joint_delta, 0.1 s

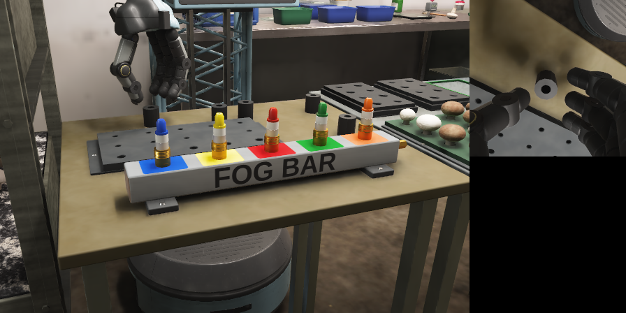R joints 52 38 30 127 -44 25 -107, 513 -225 74, 1 0 -100, -52 86 0, 41, tips 0 -33 176, 30 31 178, 0 31 178, -30 31 178. Torso joints 603. Camera 1384 -299 293, -89 25 -39, 27 96 0

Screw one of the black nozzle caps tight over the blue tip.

R485516479496483484513501t500499500i500500500m500500500r500500499
